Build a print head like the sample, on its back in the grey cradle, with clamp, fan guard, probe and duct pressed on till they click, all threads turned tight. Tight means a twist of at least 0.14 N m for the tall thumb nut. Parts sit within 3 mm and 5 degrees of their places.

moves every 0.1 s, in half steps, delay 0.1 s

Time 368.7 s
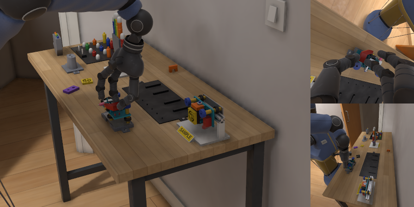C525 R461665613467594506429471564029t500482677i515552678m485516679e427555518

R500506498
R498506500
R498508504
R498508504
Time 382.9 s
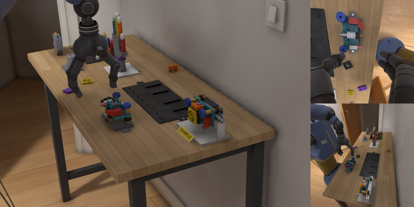C525 R445660637500600500409499459098t500439676i515560678m485560678e422541534

R550498584500502498500
R552498588
R552498588e530502585
R552498588e526502587
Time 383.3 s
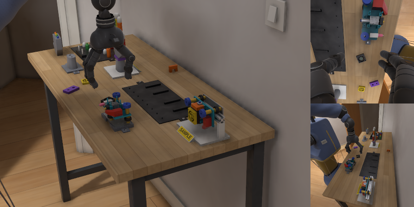C525 R455660653499600499409499459099t500438676i515560678m485560678e428540548

R552498588502502498500e526506585
R552498588
R552498586
R552498586500502498500
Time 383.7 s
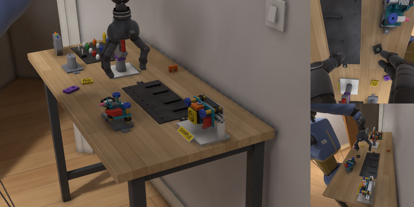C525 R468660675499600500408499460099t500438676i515560678m485560678e435541573

R552498588
R552498588e512516595
R552498588e508516592
R552498588e506522594
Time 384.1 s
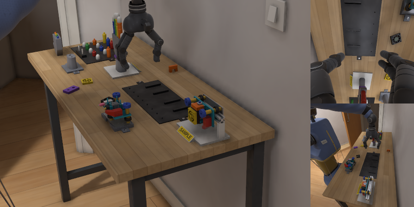C525 R480660694499600499408499461099t500438676i515560678m485560678e437544595

R552498586502502496500
R552498588
R552498588
R550510584
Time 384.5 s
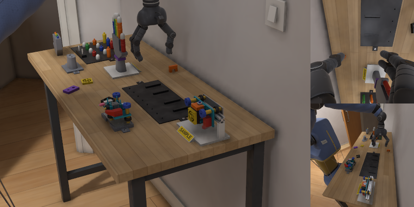C525 R492660713499600500408499462099t500438676i515560678m485560678e437550617

R545524574500502498500
R534542554
R519552533
R507546512
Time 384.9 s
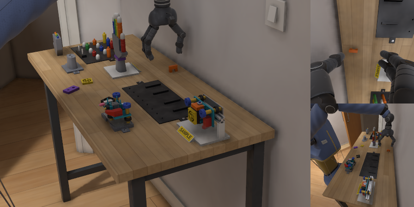C525 R500669726499600499407499463099t500438676i515560678m485560678e438560632

R502532502
R498516500
R498506500
hold
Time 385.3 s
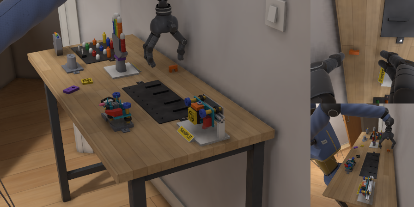C525 R500674726500600500407500463099t500438676i515560678m485560678e440563632

hold
hold
R496512498
R496524496
R496532498
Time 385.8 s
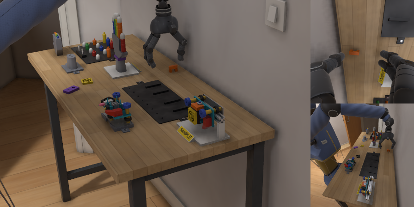C525 R500675726500600500407500463099t500438676i515560678m485560678e441563632

R496530500
R496524500e506514504
R498516500
R498506500
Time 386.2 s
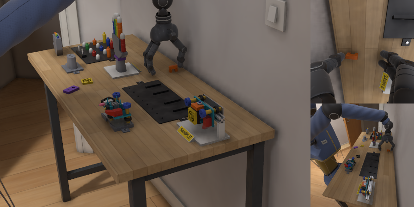C525 R500682725500600500407500463099t500438676i515560678m485560678e443566631

R498502500
hold
hold
R496500500
R492498500
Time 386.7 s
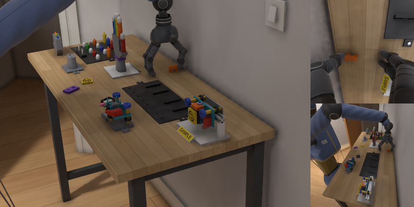C525 R500683725500600500407500463099t500438676i515560678m485560678e443567631

R488498497m500501500
R484498495
R482498493
R482498493
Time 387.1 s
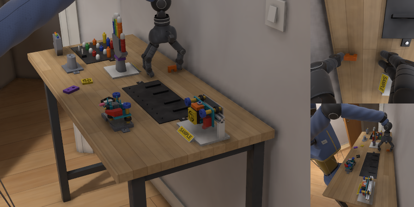C525 R498683725500600500407500463099t500438676i515560678m485560678e443566630

R482500495m500501500
R482500495
R486498497m500502500
R492498498
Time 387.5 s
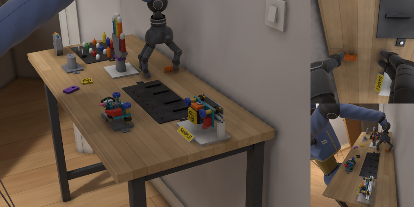C525 R494683723500600500407500463099t500438676i515560678m485560678e443565626

R498492500
R500482502
R500470502
R500466502m500499500
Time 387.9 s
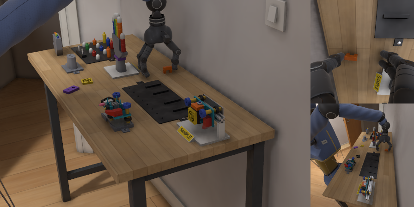C525 R494681723500600500407500463100t500438676i515560678m485561678e442563626

R498476502
hold
hold
hold
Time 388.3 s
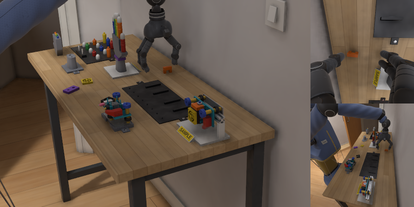C525 R494677723500600500407500463099t500438676i515560678m485561678e442562626

R490482498
R484470495
R488474495
hold
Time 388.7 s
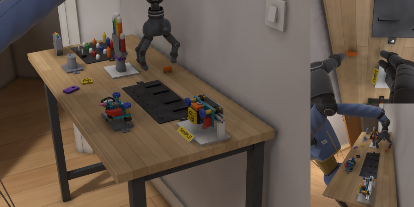C525 R492674722500600500407500463099t500438676i515560678m485561678e440559625

hold
hold
Rt500512501m500490500
Rt500517501m500486500
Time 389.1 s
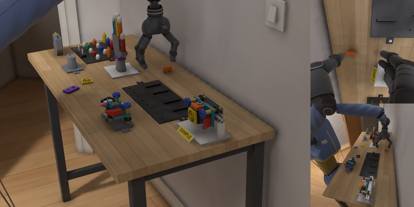C525 R493673722500600500407500463099t500439676i515560678m485560678e440559625

Rt500516501m500488501
Rt500514501m500490501
Rt500513500m500490501
Rt500514500m500490500
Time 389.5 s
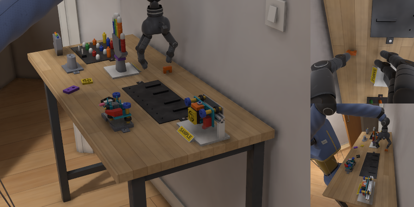C525 R492673722500600500407500463071t500459678i515560678m485545679e440559625

Rt500514499m500490500
Rt500513499m500490500
Rt500508499m500490500
Rm500490499
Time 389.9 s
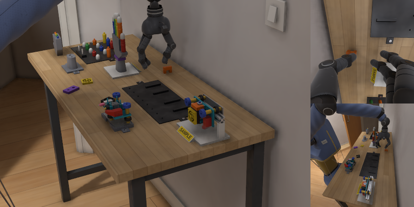C525 R492673722500600500407500463050t500474677i515560678m485534679e440559625

Rm500490499
hold
R498498502500496500500
R502496504498472498500m500498500
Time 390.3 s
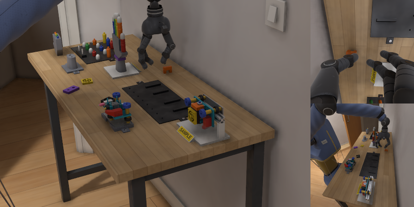C525 R492673722500600500407500462041t500478677i515560678m485522678e440559625

R506494506498448496500
R508494508498436496500
R508496506496432498500
R510496506496432498500e489498526
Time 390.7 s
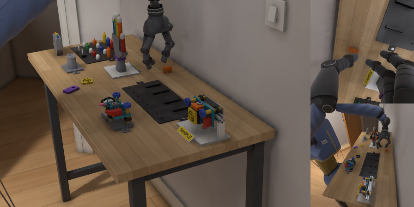C525 R494673723502600499424501434040t500478677i515560678m485521678e437556628

R508496508496434496500e503512514
R508496506496434496500e509518512
R508496506494434498500e505516514
R508494506494434498500e505516516
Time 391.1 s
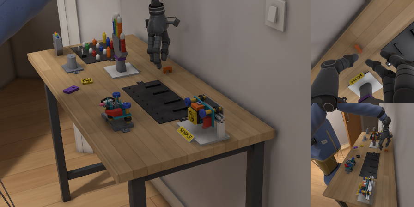C525 R496673725504600498466500406040t500478677i515560678m485521678e435556631

R508494508494432498500e505516514
R508494506494432498500e501512516
R508494506492434498500e501514516
R508496508492434498500e505518516
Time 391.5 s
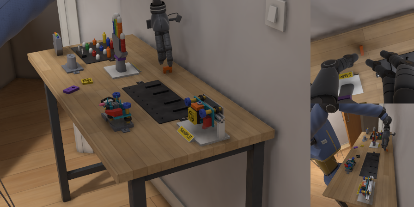C525 R499672726507600497523495403040t500478677i515560678m485521678e436558634

R508496508492434498500e505518516
R508496506492438498500e505518516
R506496504492448500500e499512516
R504496504496466500500
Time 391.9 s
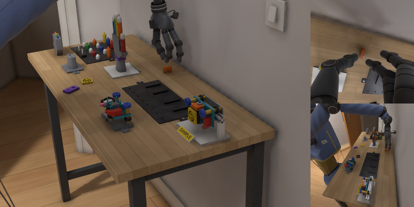C525 R501671727510599495565490425040t500478677i515560678m485521678e436560637

R502496504498484500500
R500498502498494500500
hold
hold
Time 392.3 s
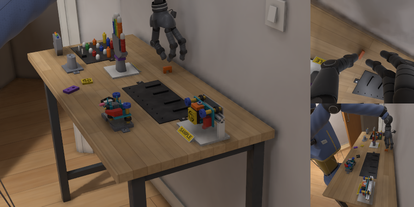C525 R502671728511599495574489433040t500478677i515560678m485521678e435560638

hold
hold
R498516498500502500500
R500536496500504500500
R500540498500504500500
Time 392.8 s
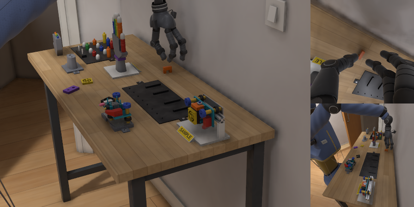C525 R502673728511599494573488433040t500478677i515560678m485521678e436561638

R500528500
R496514500
R496504500
hold
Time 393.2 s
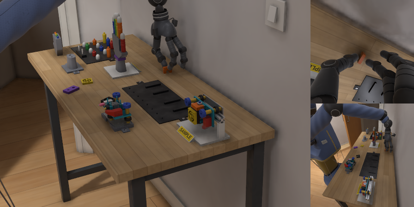C525 R502680727510599494572488432040t500478677i515560678m485521678e438564638

hold
Rt500503501m500494498
hold
Rt500504500m500494498
R498498500t500505500m500495499
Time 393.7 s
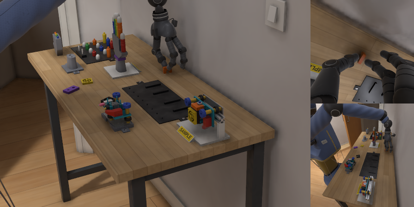C525 R502680727511599494572488432035t500480677i515560678m485516677e438564638

Rt500505499m500496499
Rm500496499
Rm500496499
Rt500503500m500496499
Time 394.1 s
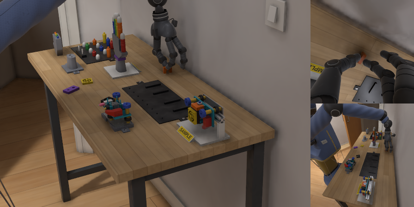C525 R502680727511599494572488432029t500485677i515560678m485512676e438564638

Rt500504500m500496499
Rt500505499m500496499
Rm500495499
Rt500504498m500494498
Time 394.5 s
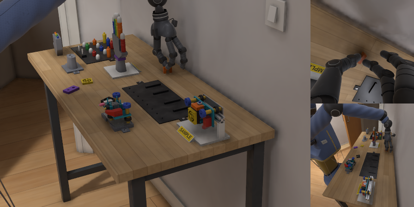C525 R502680727511599494572488432027t500486677i515560678m485511676e438564638

R498496500
R496482498
R494468490500502500500
R485466467502510500500
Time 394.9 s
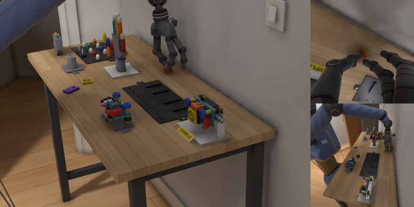C525 R502679727511599494572488432026t500487677i515560678m485511676e438563637

R476472445502518500500
R471476423500528502500
R466480410500536504500
R462482404500540504500
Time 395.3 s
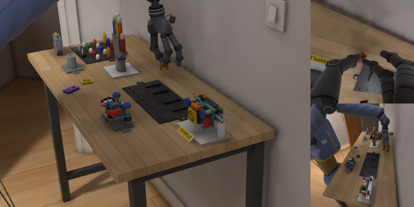C525 R498672716510599494563489423026t500487677i515560678m485511676e439557625

R462480402500542504500
R460480402498542504500
R460482402498540504500
R462482402498540504500e496478418
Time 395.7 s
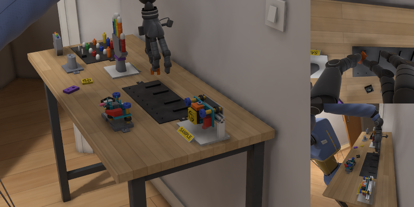C525 R490669695506600492536490407026t500487677i515560678m485511676e443553603

R462482402498542504500e481468425
R462480404496542504500e483476423
R462482404496540504500e492490418
R462482402496540504500e490490417
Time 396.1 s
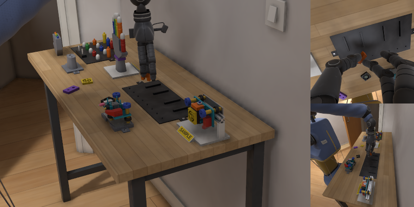C525 R482665673502599490507490401026t500487677i515560678m485511676e440547583

R463482400494542502500e471472427
R462480402494542502500e465472428
R460478404494542502500e474486423
R462482404494540502500e480498419
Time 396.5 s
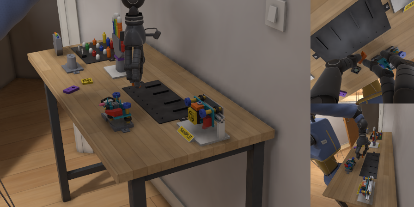C525 R473661649497599487473487405026t500487677i515560678m485511676e433542559

R466484408494536502500e469486431
R470488421496528502500e458474448
R473494437496518502500e468482458
R484510465
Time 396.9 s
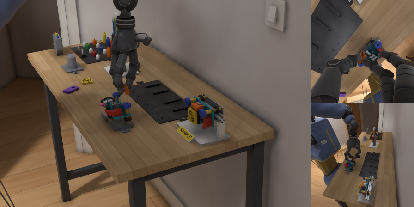C525 R467658632494599486452485413026t500487677i515560678m485511676e426539548

R496522490498502502500
R500518500
R498506502
hold
